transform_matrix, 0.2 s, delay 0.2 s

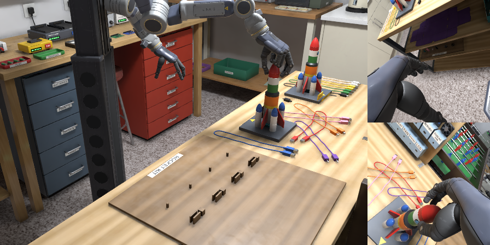R 550 -94 1016, 0 0 -100, 97 -23 0, 38, tips 15 21 124, 24 74 125, 5 74 125, -10 42 56, -22 42 51. L 125 255 856, 0 0 -100, -100 0 0, 96, tips 15 12 123, 21 -106 124, 4 -106 125, -13 -107 122, -28 -104 102. Base. Camera 417 -1309 1428, -13 88 -45, 99 14 -1
right matrix: 0.229 0.973 -0.004 0.550 0.973 -0.229 0.001 -0.094 0.000 -0.004 -1.000 1.016; gripper: 0.038; thumb: 0.015 0.021 0.124; index: 0.024 0.074 0.125; middle: 0.005 0.074 0.125; ring: -0.010 0.042 0.056; little: -0.022 0.042 0.051
left matrix: -0.004 -1.000 -0.002 0.125 -1.000 0.004 0.002 0.255 -0.002 0.002 -1.000 0.856; gripper: 0.096; thumb: 0.015 0.012 0.123; index: 0.021 -0.106 0.124; middle: 0.004 -0.106 0.125; ring: -0.013 -0.107 0.122; little: -0.028 -0.104 0.102
base: 0.000 0.000 0.000

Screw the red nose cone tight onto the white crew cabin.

right matrix: -0.542 0.840 -0.003 0.550 0.840 0.542 0.002 -0.095 0.003 -0.002 -1.000 1.015; gripper: 0.042; thumb: 0.015 0.019 0.124; index: 0.024 0.075 0.125; middle: 0.006 0.075 0.125; ring: -0.010 0.042 0.063; little: -0.021 0.040 0.056
